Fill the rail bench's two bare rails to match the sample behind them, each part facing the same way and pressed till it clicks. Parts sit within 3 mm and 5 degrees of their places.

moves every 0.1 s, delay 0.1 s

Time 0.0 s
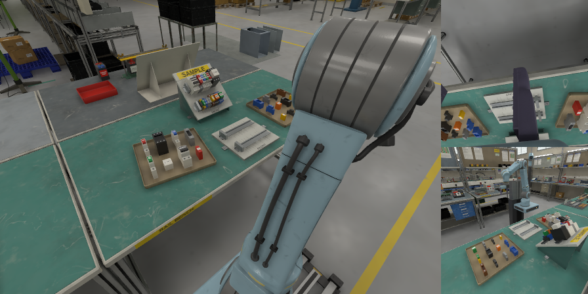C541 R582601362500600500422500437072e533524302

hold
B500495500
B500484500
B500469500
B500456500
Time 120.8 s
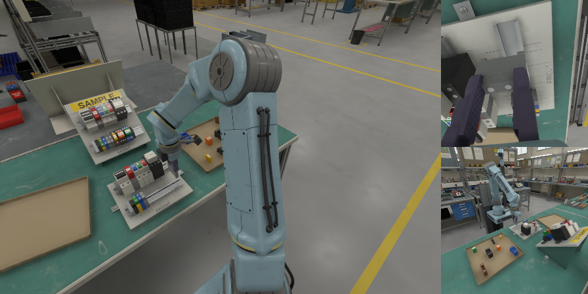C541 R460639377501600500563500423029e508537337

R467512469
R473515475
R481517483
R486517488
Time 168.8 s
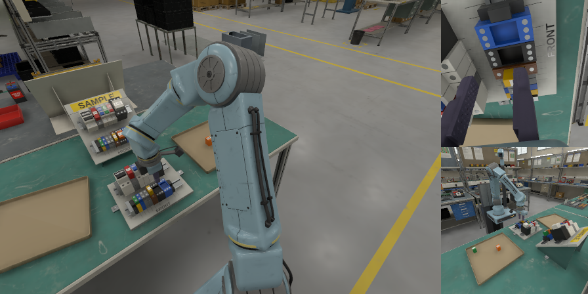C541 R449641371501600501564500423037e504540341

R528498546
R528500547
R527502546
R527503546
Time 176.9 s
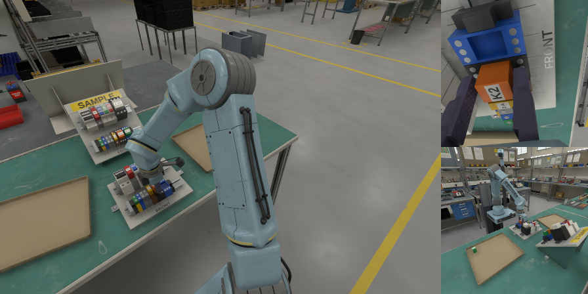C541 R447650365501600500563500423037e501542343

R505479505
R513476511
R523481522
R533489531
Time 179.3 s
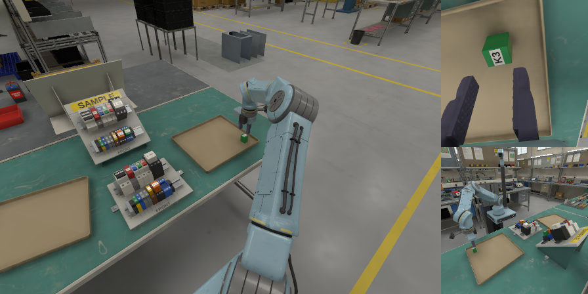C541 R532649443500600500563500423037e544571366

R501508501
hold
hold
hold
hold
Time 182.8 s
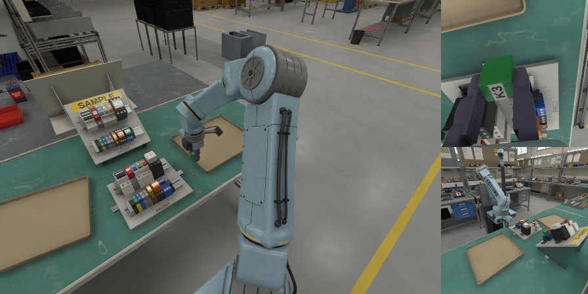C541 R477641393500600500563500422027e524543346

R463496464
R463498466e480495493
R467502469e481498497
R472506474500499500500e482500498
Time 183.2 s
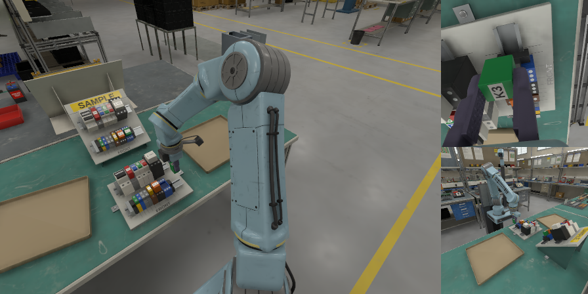C541 R460640378500600501563500422027e514539341

R480511481e484503502
R487515488500500500500e487506506
R495514495
R499511498
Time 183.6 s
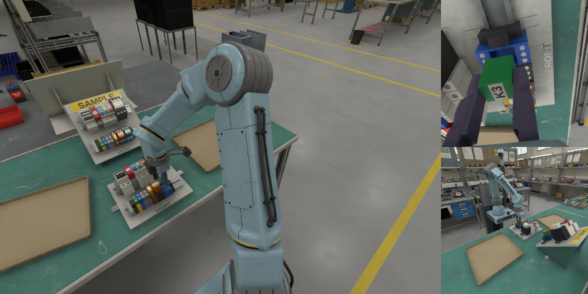C541 R453645370500600501563500422027e507540342

R500506500
hold
hold
hold
R500501500
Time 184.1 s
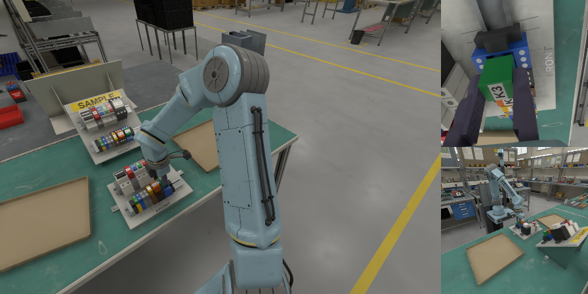C541 R453647370500600501563500422027e506541343

R499503499500500499500
R499505499
R500506500
R501507501
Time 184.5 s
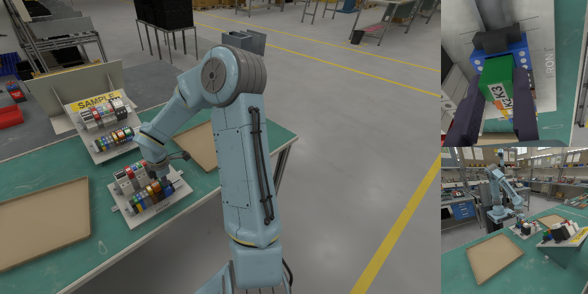C541 R452649370501600501563500422027e505542344

R500509500
R500511500
R500512500
hold
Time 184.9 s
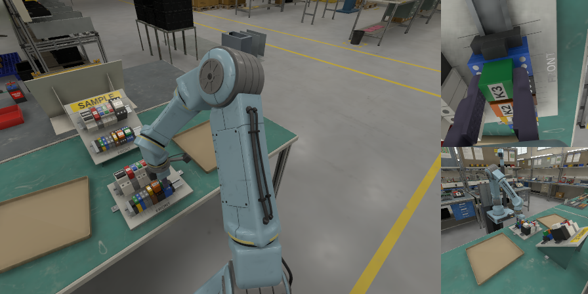C541 R452651370501600501563500422027e504543345

hold
R500504500
R500502500499500500510
R500501500
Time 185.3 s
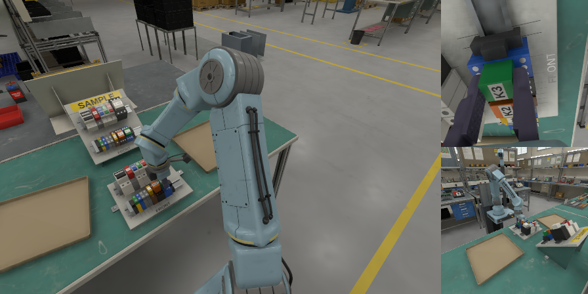C541 R452651370501600501563500422027e504543345

hold
hold
R500500500
R501500499
R502499498
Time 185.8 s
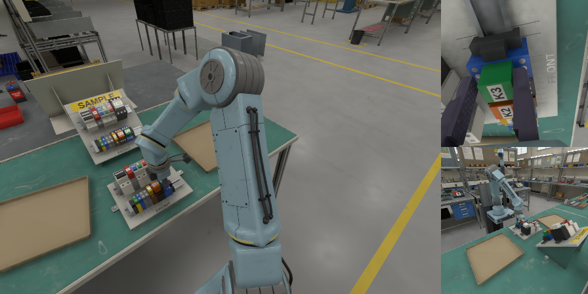C541 R452651370501600500563500422037e505543345

R501492498
R501484499500500500535
R505474502
R513467506
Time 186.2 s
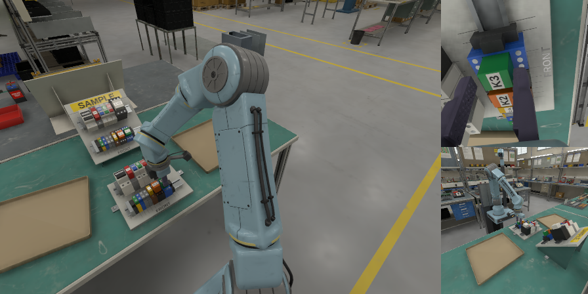C541 R453646369501600500563500422044e506541343

R527467513
R539472518
R545476517
R544476511
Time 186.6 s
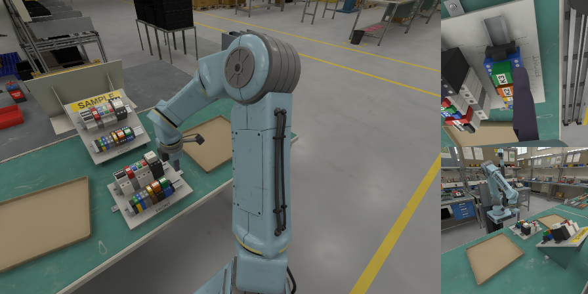C541 R466633375500600501563500422072e516535334

R538476502
R528477493
R517482490
R510487492
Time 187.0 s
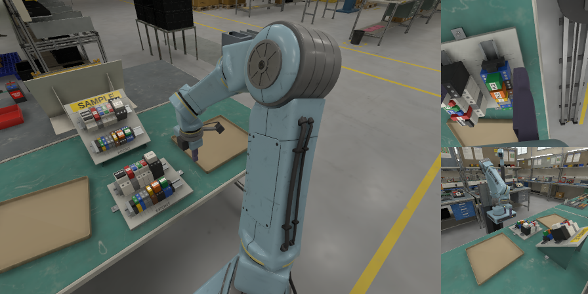C541 R481623375500600500563500422072e523529322

hold
hold
R500500500
hold
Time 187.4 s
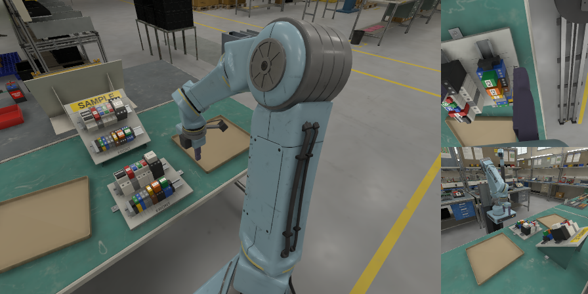C541 R482621373501600500563500422072e523527317

hold
hold
hold
hold
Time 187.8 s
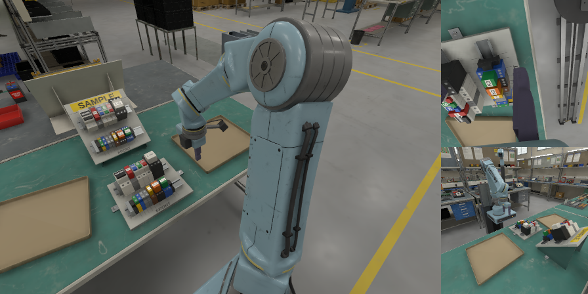C541 R482620373501600500563500422072e523527317

hold
hold
hold
hold
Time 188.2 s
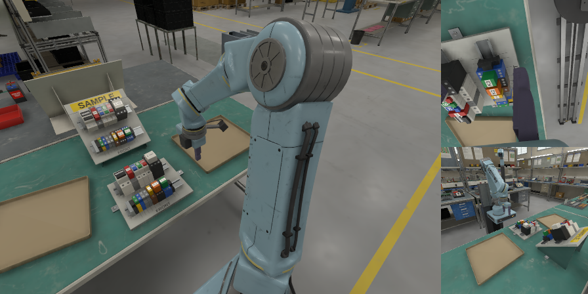C541 R482620373501600500563500422072e523527317

done
